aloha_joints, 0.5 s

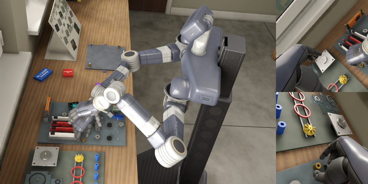R joints -29 79 -79 43 66 -53 16, 471 314 33, -1 0 -100, 52 86 0, 16, tips 15 25 124, 15 69 125, 6 43 74, -9 40 66, -21 39 60. L joints 89 95 -59 102 92 -83 16, 431 398 247, 0 0 -100, -100 0 0, 96, tips 15 12 123, 21 -106 124, 4 -106 125, -13 -107 122, -28 -104 102. Torso joints 459. Base. Camera 137 1336 1293, 8 -75 -66, -97 -20 11
[1.553, 1.662, -1.033, 1.779, 1.609, -1.452, 0.271, 1.00, 0.015, 0.012, 0.123, 0.021, -0.106, 0.124, 0.004, -0.106, 0.125, -0.013, -0.107, 0.122, -0.028, -0.104, 0.102, -0.508, 1.382, -1.382, 0.754, 1.147, -0.928, 0.273, 0.17, 0.015, 0.025, 0.124, 0.015, 0.069, 0.125, 0.006, 0.043, 0.074, -0.009, 0.040, 0.066, -0.021, 0.039, 0.060, 0.459, 0.000, 0.000, 0.000]

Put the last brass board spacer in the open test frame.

[1.553, 1.662, -1.033, 1.779, 1.609, -1.452, 0.271, 1.00, 0.015, 0.012, 0.123, 0.021, -0.106, 0.124, 0.004, -0.106, 0.125, -0.013, -0.107, 0.122, -0.028, -0.104, 0.102, -0.512, 1.368, -1.383, 0.747, 1.138, -0.914, 0.271, 0.12, 0.015, 0.028, 0.125, 0.015, 0.065, 0.125, 0.006, 0.044, 0.074, -0.009, 0.040, 0.066, -0.021, 0.040, 0.059, 0.459, 0.000, 0.000, 0.000]
